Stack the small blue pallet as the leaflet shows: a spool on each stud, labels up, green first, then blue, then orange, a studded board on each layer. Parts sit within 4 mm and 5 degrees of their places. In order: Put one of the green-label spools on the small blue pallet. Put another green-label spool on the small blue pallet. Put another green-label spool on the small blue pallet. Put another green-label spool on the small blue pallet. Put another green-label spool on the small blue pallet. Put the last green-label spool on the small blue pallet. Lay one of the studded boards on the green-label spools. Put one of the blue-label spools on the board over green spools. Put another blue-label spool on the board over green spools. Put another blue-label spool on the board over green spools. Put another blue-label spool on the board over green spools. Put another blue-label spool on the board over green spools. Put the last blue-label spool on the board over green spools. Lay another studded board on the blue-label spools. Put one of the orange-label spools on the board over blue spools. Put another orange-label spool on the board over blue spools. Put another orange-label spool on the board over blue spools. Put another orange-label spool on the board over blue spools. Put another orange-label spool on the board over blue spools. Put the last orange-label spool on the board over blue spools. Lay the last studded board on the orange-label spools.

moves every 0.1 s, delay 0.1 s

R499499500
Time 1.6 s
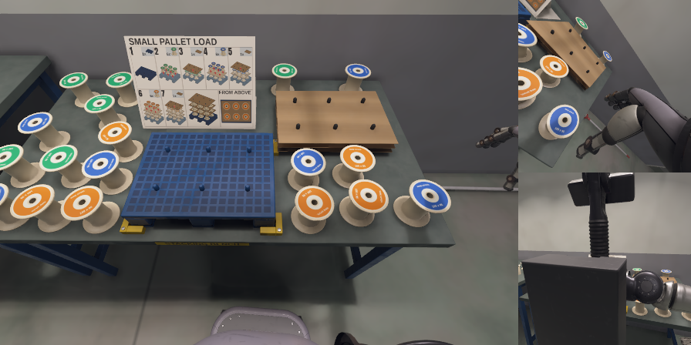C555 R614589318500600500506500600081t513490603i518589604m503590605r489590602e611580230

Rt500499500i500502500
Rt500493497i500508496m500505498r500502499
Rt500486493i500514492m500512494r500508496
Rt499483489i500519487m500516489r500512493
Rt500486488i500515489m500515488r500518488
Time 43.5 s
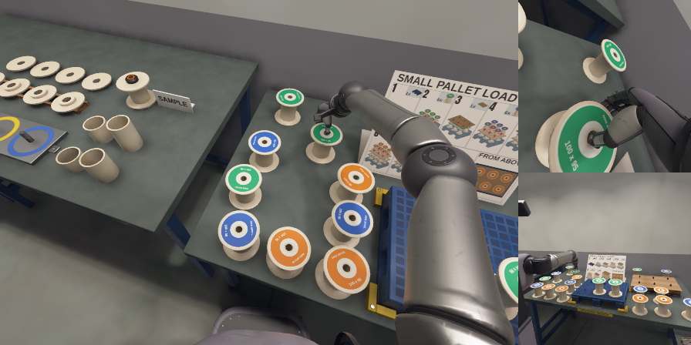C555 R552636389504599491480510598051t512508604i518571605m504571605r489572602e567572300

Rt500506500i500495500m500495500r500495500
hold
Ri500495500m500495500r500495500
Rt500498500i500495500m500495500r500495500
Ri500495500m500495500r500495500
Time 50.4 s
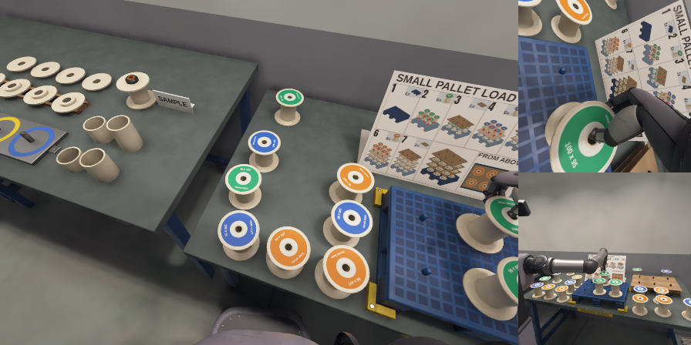C555 R632618310514594470482532593019t511514604i518548605m503543605r490543602e611576231

hold
hold
Rt500512498i499496499m501497499
Rt500504500i500499500m500499500r500499500
R499498502t500499500i500501500m500501500r500501500
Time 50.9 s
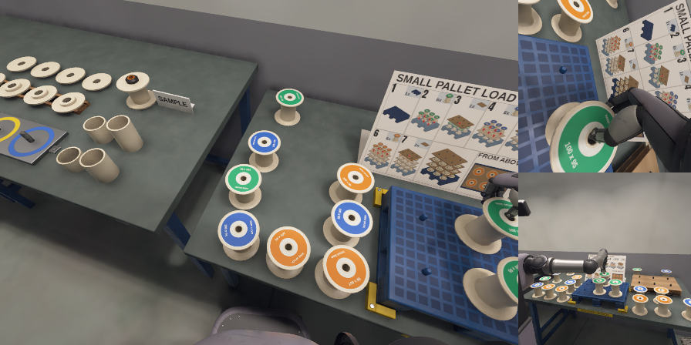C555 R632619310514594470482532593019t512514604i518547605m503543605r490543602e612576231

R499498503t500498500i500502500m499502500r500503500
R498498504t500498500i500503500m500504500r500504500
R498499504t500497500i500504500m500505500r500505500
R498497504t500491499i500516500m500519500r500520500
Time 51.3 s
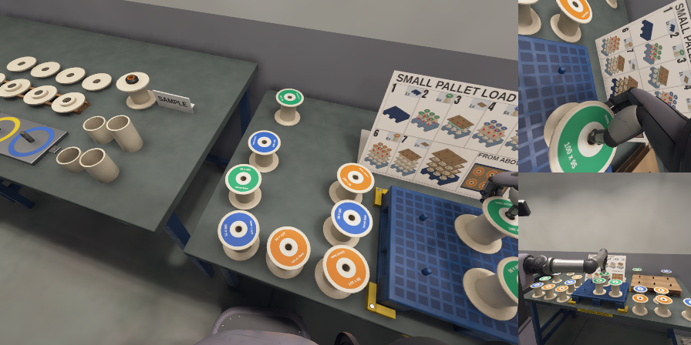C555 R632619311514594470482532593024t512511605i518550605m503545605r490545602e612575232

R498495503t501487499i500520500m500522500r500524501
R498489502t501488499m500518500r500520500
R499484500t501495500m500510500
R499487499t500502500
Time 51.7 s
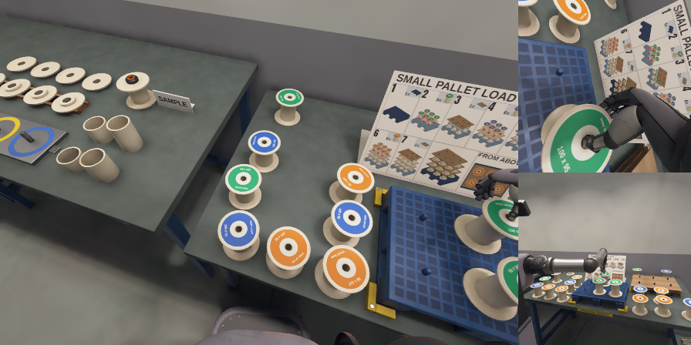C555 R632617312514594470482532593056t512499604i518569605m503567605r490568602e612574233

R499493499t500505500
Rt500507500
Rt500507500
hold
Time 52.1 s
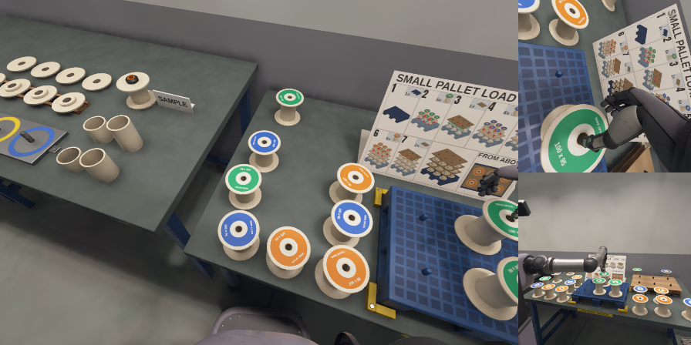C555 R632614312514594470482532593056t513502604i518571605m503570605r490571602e612574233

R499498500
R499490500
R498481501
R493470502
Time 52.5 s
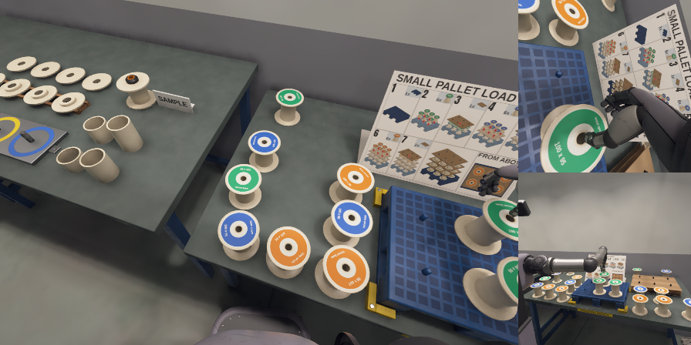C555 R632613312514594470482532593051t513507604i518571605m503570605r490571602e612574233

R485464504500499500500
R469465507500498500500
R454471511500497500500
R444480513
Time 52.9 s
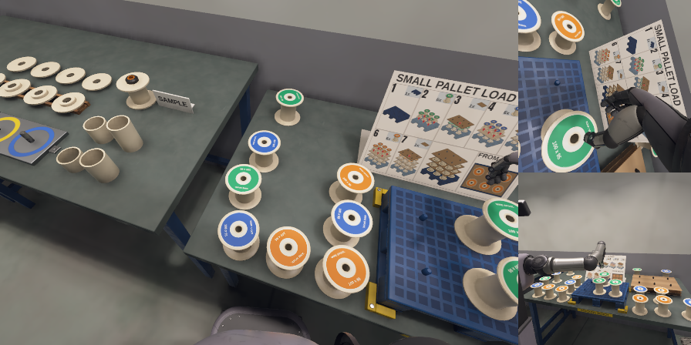C555 R627602313514595471481532593051t513507604i518571605m503570605r490571602e612571235

R439488515501498501500
R437495515501497501500
R436499515500497501500
R435502515500497501500
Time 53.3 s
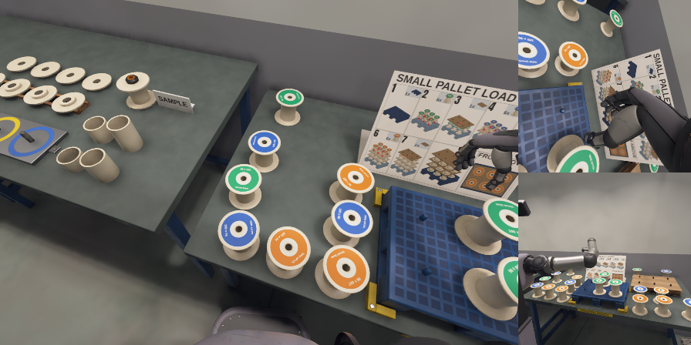C555 R606597318515595472478531592051t513507604i518571605m503570605r490571602e612568239

R435504515500497502500
R436506515501496502500
R436507515501496502500e492483529
R436509515501496502500e490483531
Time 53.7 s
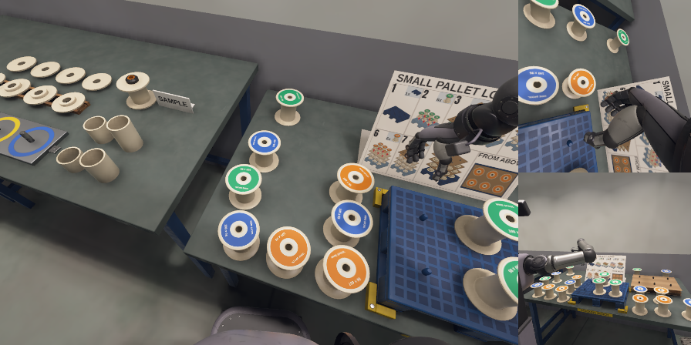C555 R583598323515595472474531591051t513507604i518571605m503571605r490571602e610561246

R436510515501497502500e487484535
R437511515501497501500
R437511515501496501500
R437513515500496501500
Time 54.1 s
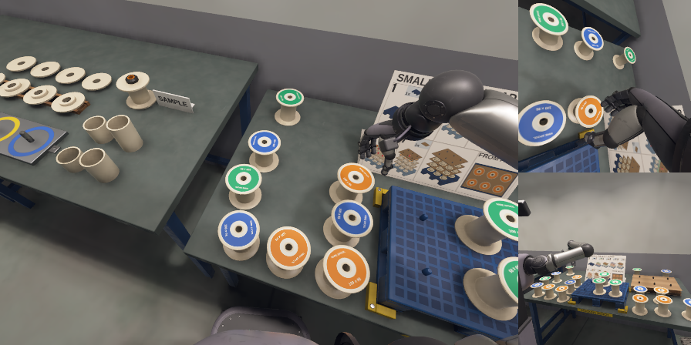C555 R561601329515595474470530590051t513507604i518571605m503571605r490571602e605555259

R437513514500496502500
R437514514500497502500e469490542
R438515514501497502500e466494541
R438516515501497501500e462497541
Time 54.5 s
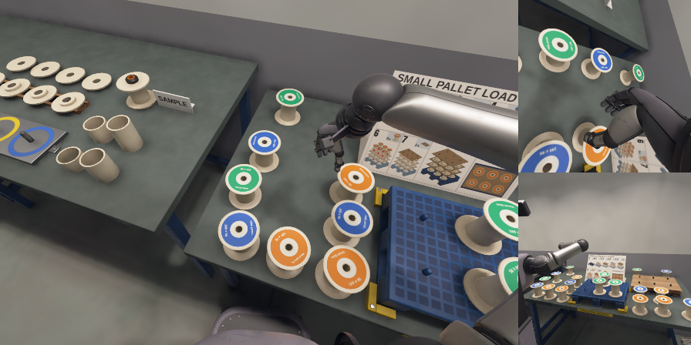C555 R538606334515595474465530589051t513507604i518571605m503571605r490571602e595549274

R438517514501497501500e458498539
R438518514501497501500e455501537
R438518514501497502500e453505534
R439519514501497502500e452509531
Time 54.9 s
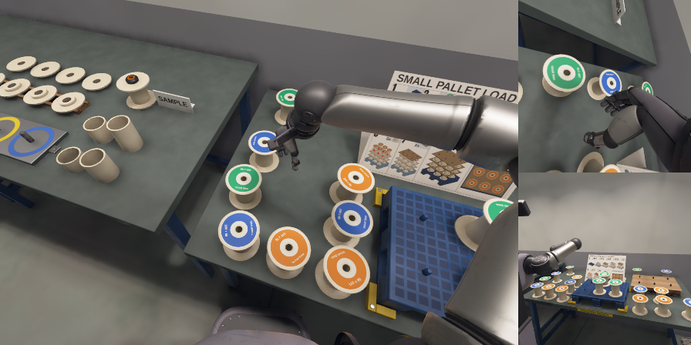C555 R516613339515596475461529588051t513507604i518571605m503571605r490571602e580548288

R441520513501497501500e451512527
R447521512
R456520510501498501500
R470518507
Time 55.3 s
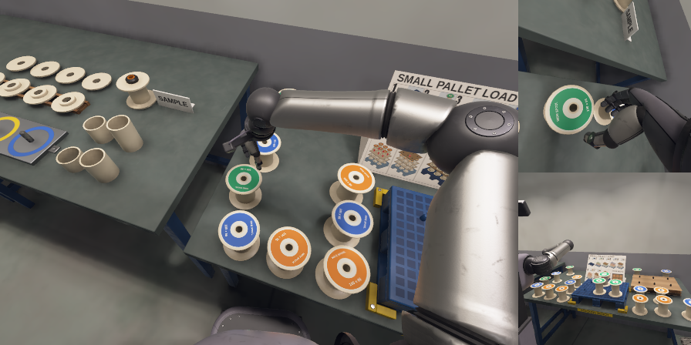C555 R495620344515596476458528586051t513507604i518571605m503571605r490571602e562551298

R483516503
R493510501
hold
hold
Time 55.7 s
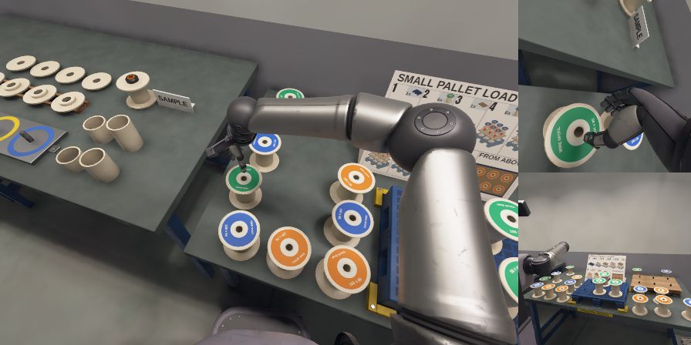C555 R487626346514596476457528586051t513507604i518571605m503571605r490571602e555555301

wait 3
R500499499
hold
hold
R500508498
R499517498
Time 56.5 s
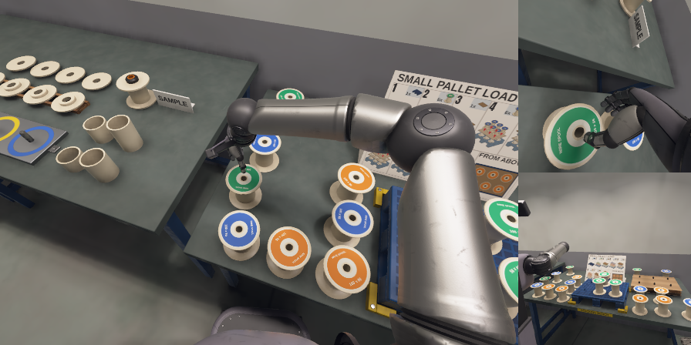C555 R487626346514596477457527586051t513507604i518571605m503571605r490571602e555555301

R499523498499500500500e497514504
R499523499e497515504
R500520499
R500515499
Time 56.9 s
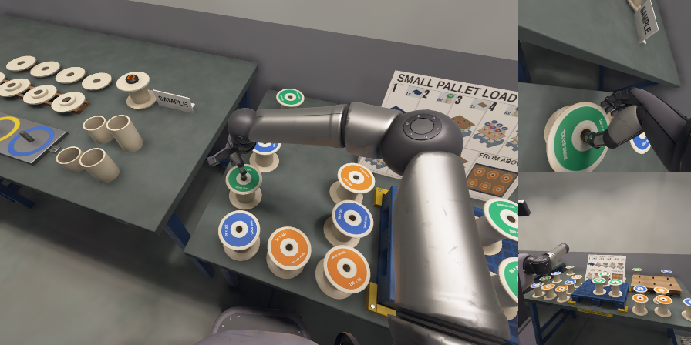C555 R487633345514596476457528586051t513507604i518571605m503571605r490571602e554559302

R500508499
hold
hold
R499500499
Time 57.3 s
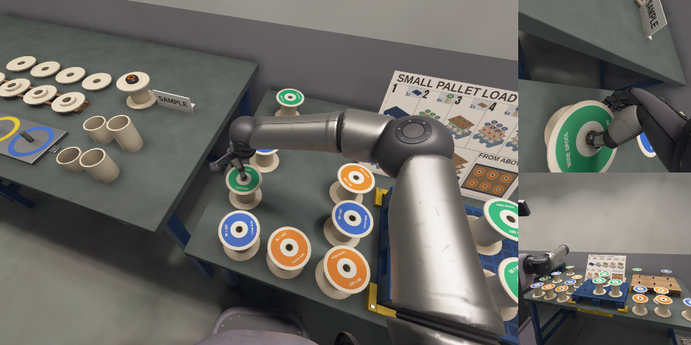C555 R487637345514596476457528586051t513507604i518571605m503571605r490571602e553561303

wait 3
Rt500506500i500495500m500495500r500495500
hold
Ri500495500m500495500r500495500
Rt500499500i500495500m500495500r500495500
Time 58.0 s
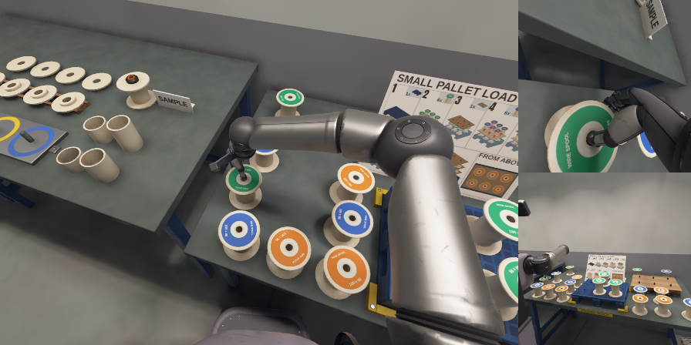C555 R487638345514596476457528586046t513510604i518569605m503568605r490569602e553561303

Ri500495500m500495500r500495500
Ri500495500m500495500r500495500
Ri500495500m500495500r500495500
Ri500495500m500495500r500495500
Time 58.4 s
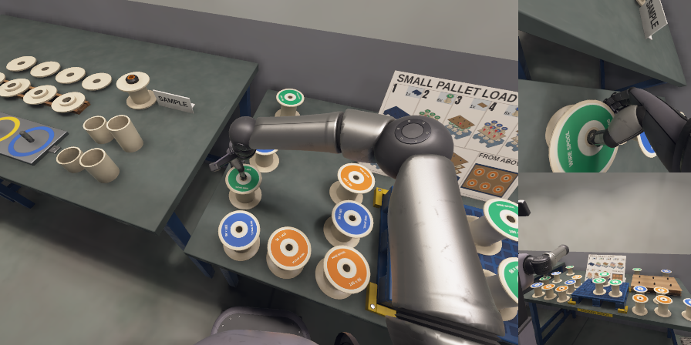C555 R487638345514596476457528586039t512510604i518562605m503561605r490562602e553561303

Ri500495500m500495500r500495500
Ri500495500m500495500r500495500
Ri500495500m500495500r500495500
Ri500495500m500495500r500495500
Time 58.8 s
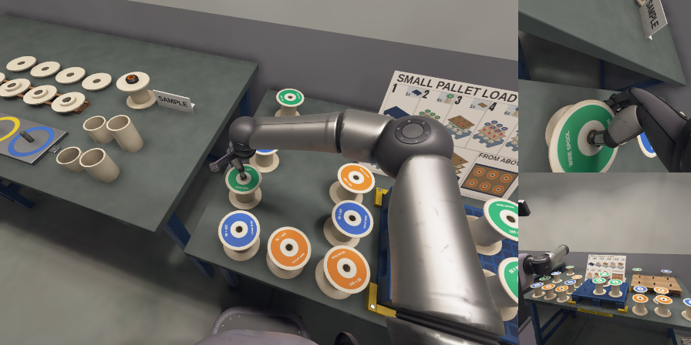C555 R487638345514596476457528586033t512510604i518556605m503555605r490556602e553561303

Ri500495500m500495500r500495500
Ri500495500m500495500r500495500
Ri500495500m500495500r500495500
Ri500499500m500495500r500495500
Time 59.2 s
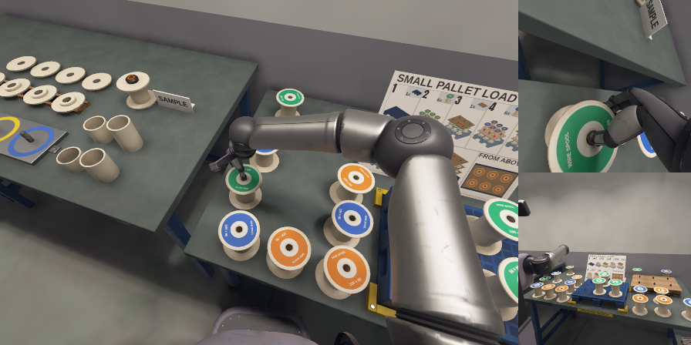C555 R487638345514596476457528586027t512510604i518550606m503549605r490550602e553561303

Rm500495500r500495500
Rt500508500i500497499m500500499r500495500
Rt501513499i499493498m501500499r500496500
Rt501517498i499490497m501499498
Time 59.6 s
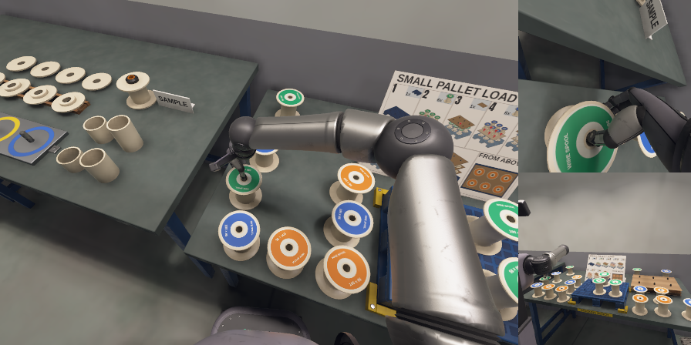C555 R487638345514596476457528586024t512510604i518549606m503544605r490544602e553561303

R500495499t501516498
R500487499t501517497i499489496m500496499r500498500
R501474499
R502460499i500492497m500496499e508482495
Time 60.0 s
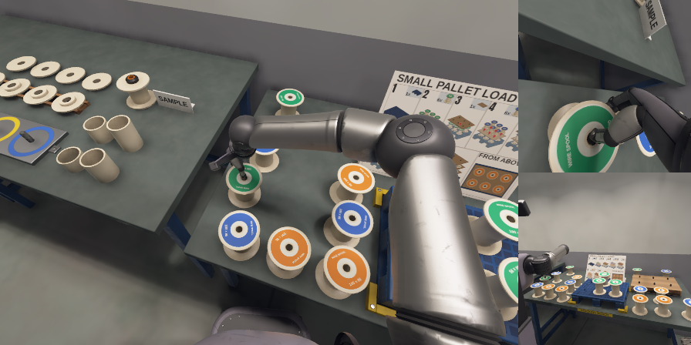C555 R487636345514596476457528586019t512514604i517546605m504544604r490541602e554560302

R509450497e514477492
R517444495500500499500m500496498r500498499e520474488
R528445492e529474483
R538449489499500499500e537478479
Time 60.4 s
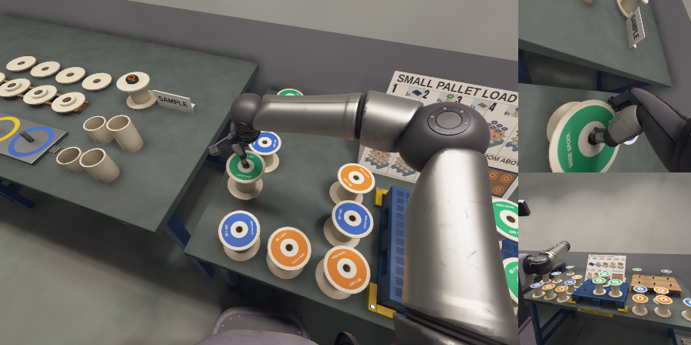C555 R490620344514596476457528586017t513515604i518545605m503544605r490540602e559552300

R547458487e542483476
R553466486499500499500i499493498m501494497r500499500e546488472
R558474485e547494469
R560480484e546499467
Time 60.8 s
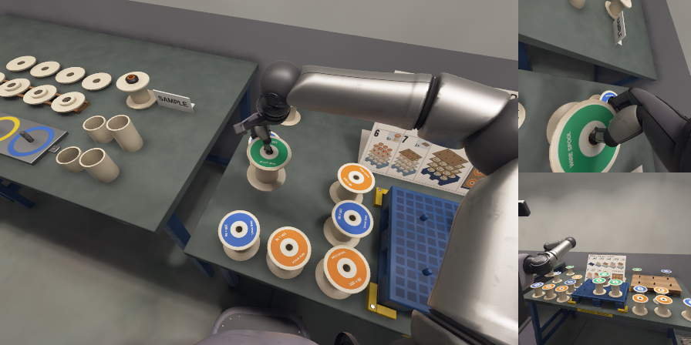C555 R506604341515596476457528586017t513515604i518545605m503544605r489539602e573545292

R562485483499500499500e545504464
R562490483e542508463
R563494483499500498500e540514462
R563497484e536516461
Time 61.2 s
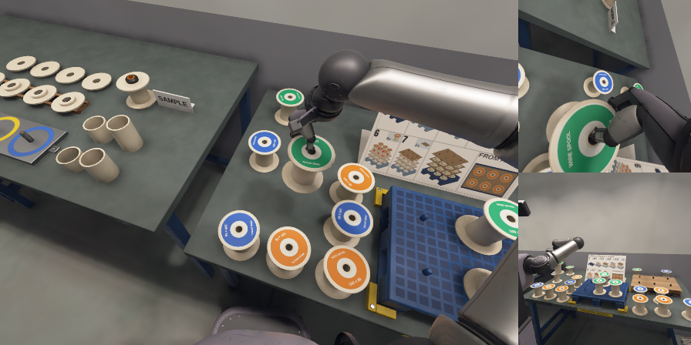C555 R528598335515596476457529586017t513515604i518545605m504544605r489538602e590546279

R563500484
R562502484498500499500
R562504483
R562505484
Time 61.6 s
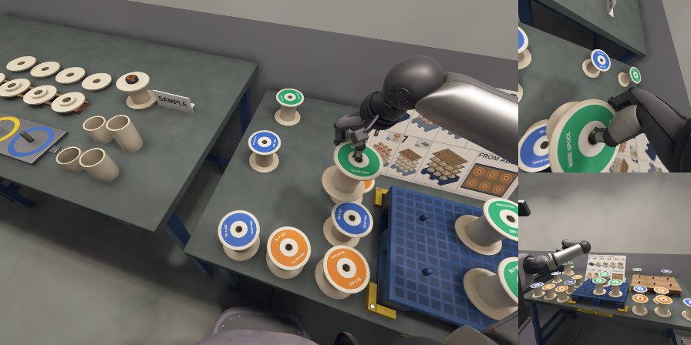C555 R551598330516595475458530586017t513515604i518545605m504544605r489538602e602552264

R562508484499500498500
R561510484
R561512484
R560513485t499515497m500493496
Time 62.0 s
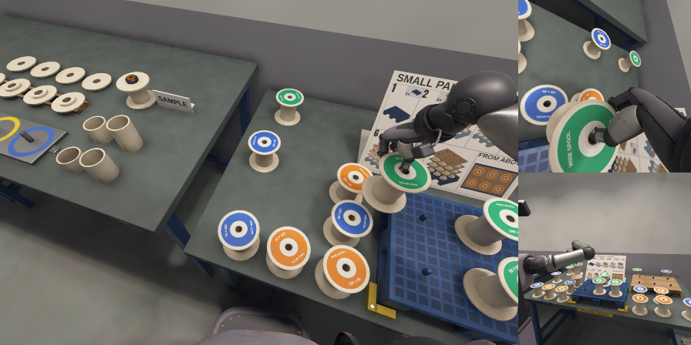C555 R574601325517595474458531585017t513515604i518545605m504544605r489538602e609560251

R556514486
R549516487499500499500
R537515490
R524515494
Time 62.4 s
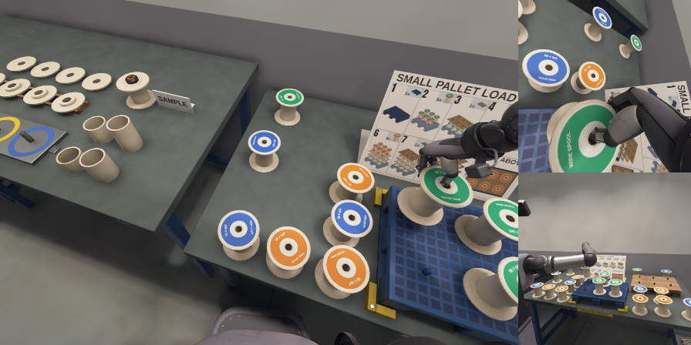C555 R594606320517595474458531585017t512515604i518545605m503544604r489538602e611568241

R512511497
hold
hold
Rt499515498i499494498
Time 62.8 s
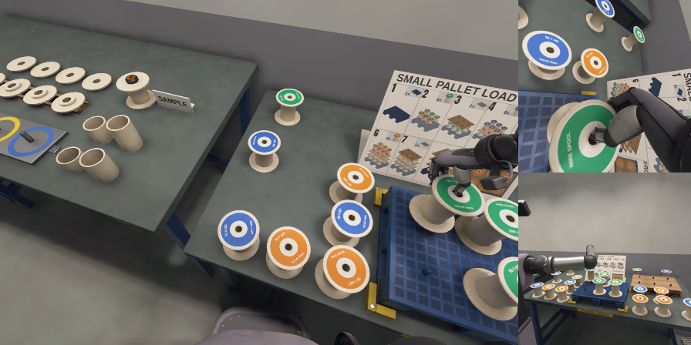C555 R601611318518595473458532585017t512515604i518545605m503544604r489538602e612570238

hold
R499499500
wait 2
R498499501
hold
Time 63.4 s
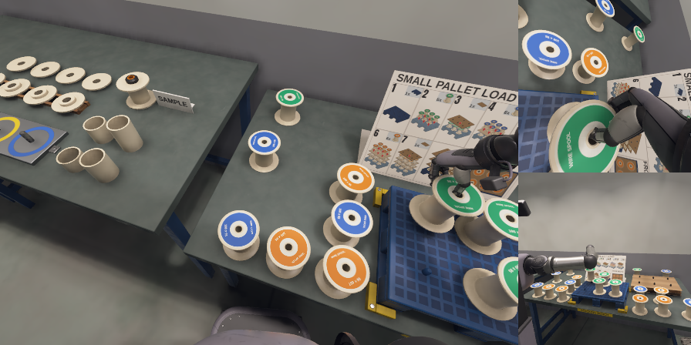C555 R601611318518595473458532585018t512514604i517545605m503544604r489538602e612570238

hold
hold
R499503501499500499500
R498507501
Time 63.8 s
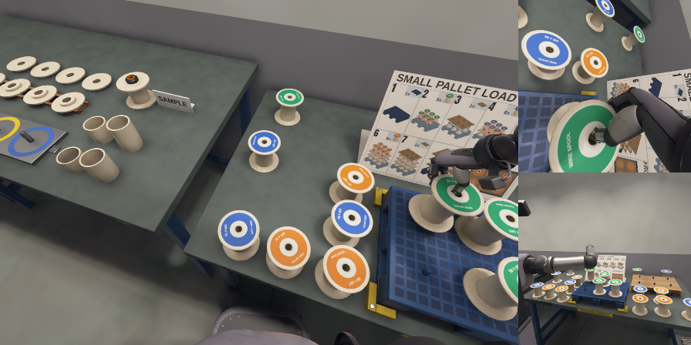C555 R601611318518595473458532585018t512514604i517545605m503544604r489538602e612570238

R498512502498500499500i500494498m501492495
R498514501
R499516501
R499515500
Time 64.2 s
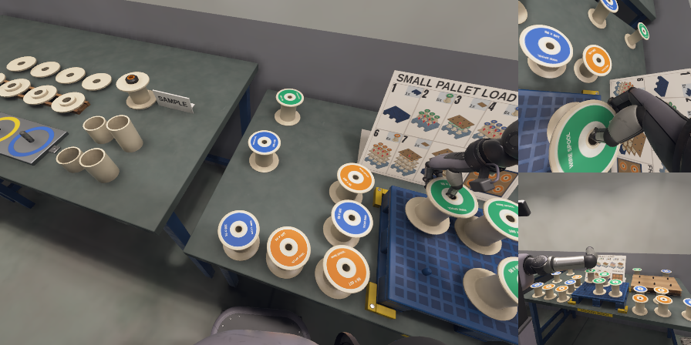C555 R601616319519594471458534584018t512514604i518545605m503544604r489538602e612569239

R499512500
R499508499
R499504500
hold
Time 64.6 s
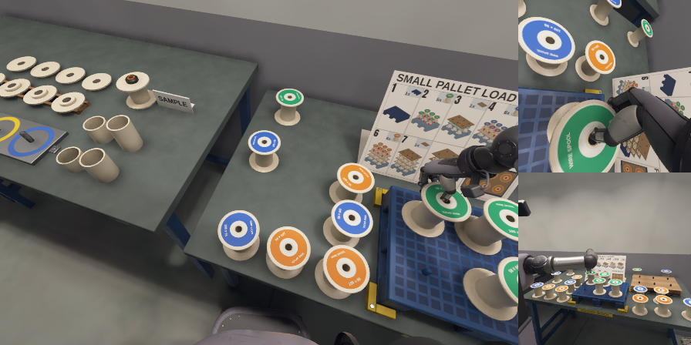C555 R601620319519594471458534584018t512514604i518545605m503544604r489538602e612570239

hold
Rt499512498i499497499m501494497
R499499501t500504500i500499500m500498499
R498499502t500499500i500501500m500501500r500501500
R498499503t500498500i500502500m500502500r500503500
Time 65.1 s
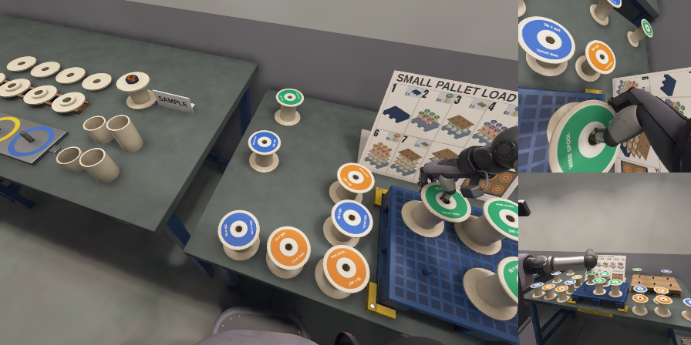C555 R601620319519594471458534584018t512514604i518545605m503544604r489538602e612570240

R497499504t500497500i500503500m500504500r500504500
R497499504t500497500i500504500m500505500r500505500
R497498504t500492499i500516500m500514500r500519501
R498495502t500487499i500522500m500519501r499529501
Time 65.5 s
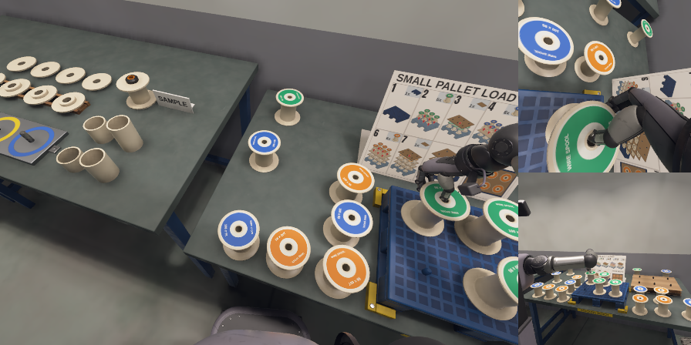C555 R600620320519594471458534584026t512509605i518548605m503547604r489542602e611569241

R499489501t501488499i500519500r500524500
R499484500t501493500m500513501
R499487499t500501500r501505499
R499493499t500503501
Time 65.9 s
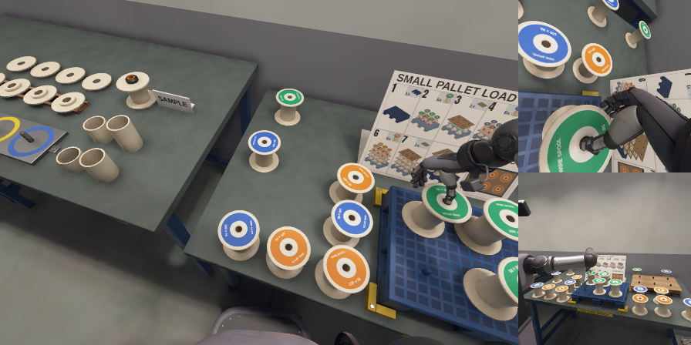C555 R600617321519594471458534584059t513497604i518570606m503566605r489569602e611569241

Rt500506501
Rt500507500
R499499500t500508500
Rt500505500
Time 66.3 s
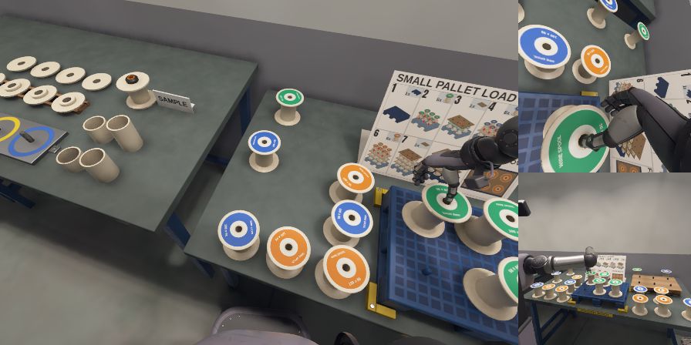C555 R600616320519594471458534584056t513502605i518571605m503571605r490571602e611568241

R499496500
R499489500
R499480500
R499472500
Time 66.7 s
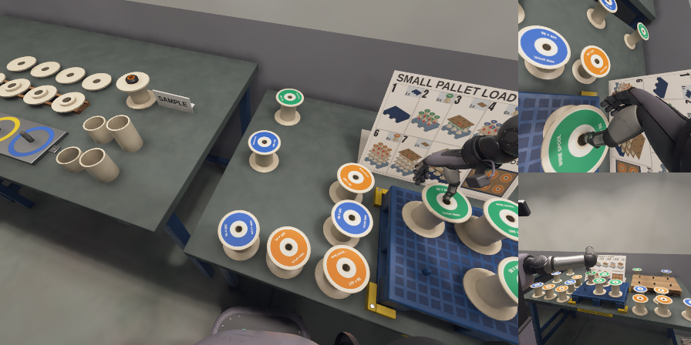C555 R600614320519594471458534584051t513507605i518571605m503571605r490571602e611568241

R499468500
R499472500
R499479499
hold
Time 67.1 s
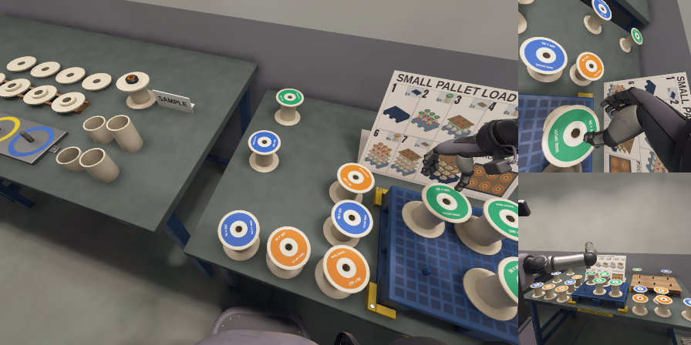C555 R600604321519594471458534584051t513507605i518571605m503571605r490571602e611566242

R499495500
hold
hold
hold
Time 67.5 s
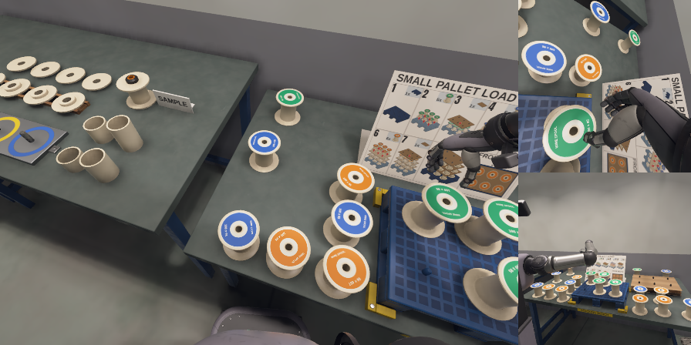C555 R600601321519594471458534584051t513507605i518571605m503571605r490571602e611566242

B501499502
B503496510
B508491523
B514485537
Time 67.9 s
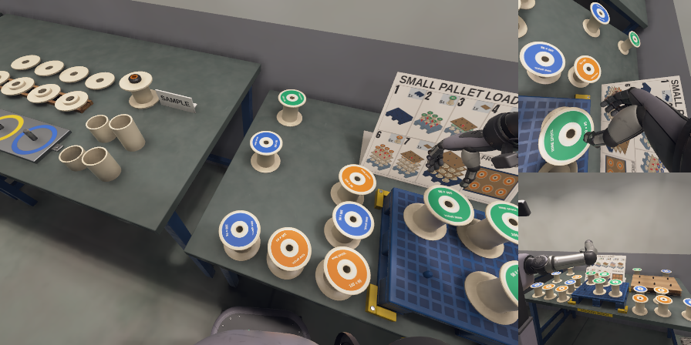C555 R600601321519594471458534584051t513507605i518571605m503571605r490571602e611566242

B519480549
B522476559
B525473567
B526472572
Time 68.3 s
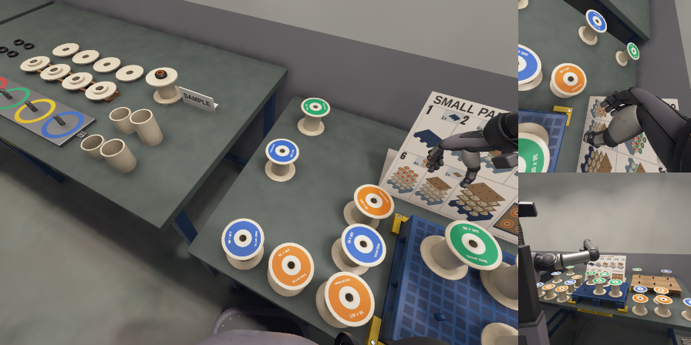C555 R600602321519594471458534584051t513507605i518571605m503571605r490571602e610566239

B527472573
B527472570
B525474565
B521477558
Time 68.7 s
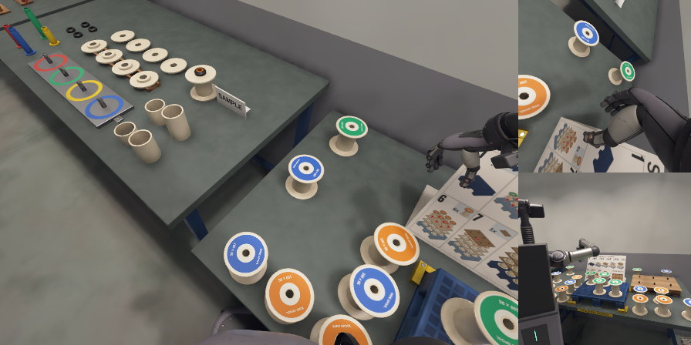C555 R600602321519594471458534584051t513507605i518571605m503571605r490571602e610565238

B517481548
B513486535
B508492521
hold
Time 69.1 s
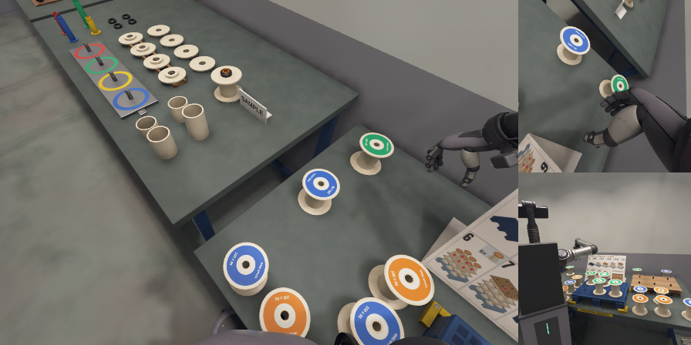C555 R600602320519594471458535584051t513507605i518571605m503571605r490571602e611565242

hold
hold
hold
hold
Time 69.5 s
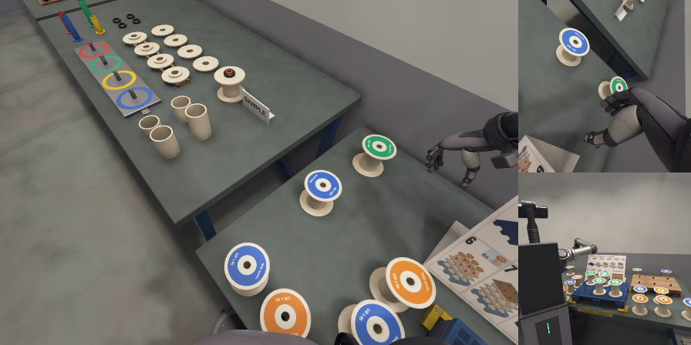C555 R600601321519594471458534584051t513507605i518571605m503571605r490571602e611566243

hold
hold
R497499508500502500500
R496499519500505500500
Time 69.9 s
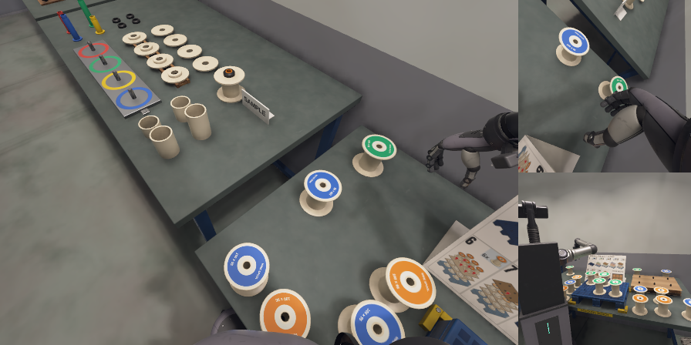C555 R600602321519594471458534584051t513507605i518571605m503571605r490571602e611566243

R495499534501510500500
R494499545501514501500
R493501553502518501500
R493503557502521501500
